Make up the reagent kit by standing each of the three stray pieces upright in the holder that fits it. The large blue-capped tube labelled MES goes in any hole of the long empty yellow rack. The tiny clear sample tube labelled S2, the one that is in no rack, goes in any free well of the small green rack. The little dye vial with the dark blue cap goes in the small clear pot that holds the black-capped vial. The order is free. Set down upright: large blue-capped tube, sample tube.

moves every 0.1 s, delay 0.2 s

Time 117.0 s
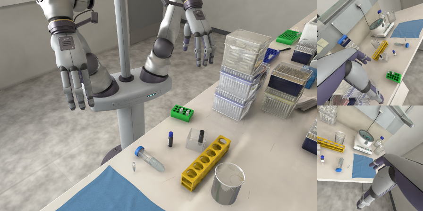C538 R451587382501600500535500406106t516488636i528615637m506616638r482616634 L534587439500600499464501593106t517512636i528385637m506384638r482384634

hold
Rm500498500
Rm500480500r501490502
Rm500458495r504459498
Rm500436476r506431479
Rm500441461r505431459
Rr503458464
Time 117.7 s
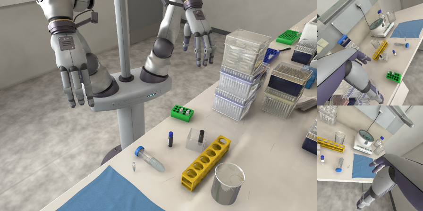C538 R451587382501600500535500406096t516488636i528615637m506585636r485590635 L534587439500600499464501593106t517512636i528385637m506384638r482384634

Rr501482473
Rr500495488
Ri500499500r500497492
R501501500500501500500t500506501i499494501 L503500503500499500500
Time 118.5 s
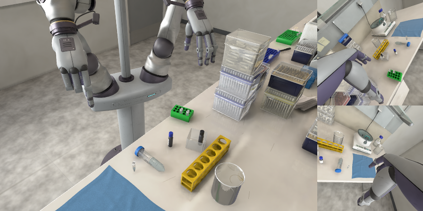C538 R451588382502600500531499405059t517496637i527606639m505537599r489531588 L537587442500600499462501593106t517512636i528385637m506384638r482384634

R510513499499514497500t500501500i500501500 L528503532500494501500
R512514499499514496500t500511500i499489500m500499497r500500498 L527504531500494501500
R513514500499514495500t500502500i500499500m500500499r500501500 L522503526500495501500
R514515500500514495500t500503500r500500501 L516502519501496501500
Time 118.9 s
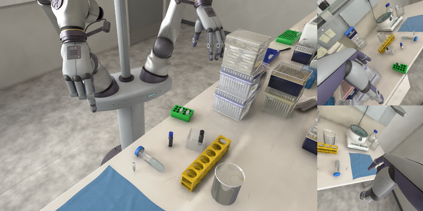C538 R455593381506600500513499401045t517506637i527597639m505537599r489531588 L547588455498600499455500589106t517512636i528385637m505384638r482384634

R515516500500514495500t500502500i500498500m500500501r500500501 L510501512
R514517500499515495500t501516499i499483498m500498497r500499497 L506501507500499500500
R515517501499515495500t500501500i500500499m500500501r500500499 L503500504
R515517500499516494500t500502500i500497500m500500501 L501500502
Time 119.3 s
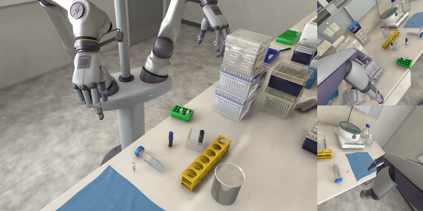C538 R461599381512599498494499400039t517510637i526594639m505537598r489531589 L553589462497600499451499587106t517512636i528385637m505384638r482384634

R515517500499517494500t499492500i501508500m500501502r500500502
R515517500500517495500
R515517499499517494500
R514516499499517494500i500501500
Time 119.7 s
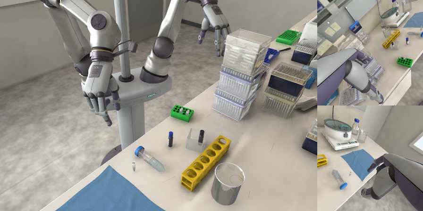C538 R469608381520598492467499406033t517514637i526589638m506536598r489531588 L554589463497600499451500587106t517512636i528385637m506384638r482384634

R515517499499516494500
R516518499499516494500
R514517499499517495500
R515517500499517495500
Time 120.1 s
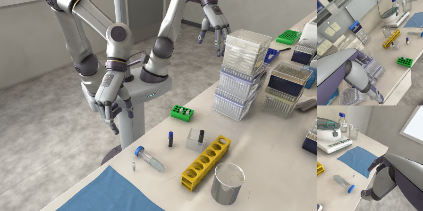C538 R475615380526595485444502417037t516511637i526591638m505536599r489530588 L554589463497600499451500587106t517512636i528385637m506384638r482384634

R514518500499516495500
R512519499499514496500
R511519498499511497500
R509517498499506498500
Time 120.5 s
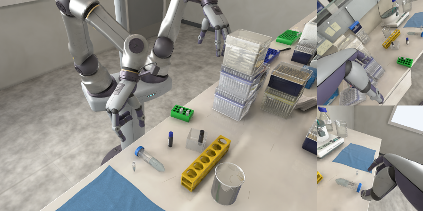C538 R482623380528593477426506433037t516511637i526591638m506536599r489530588 L554589463497600499451500587106t517512636i528385637m505384638r482384634

R505514498
R502509498
R502505498
hold
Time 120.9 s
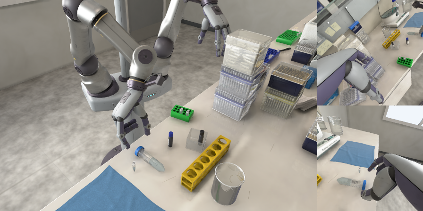C538 R485630379528592474421507439037t516511637i526591638m505536599r489530588 L554589463497600499451500587106t517512636i528385637m506384638r482384634

hold
R500501500i500499500
R501505499501500500500t500505500i499495500
R502510498
R503516496i499495500
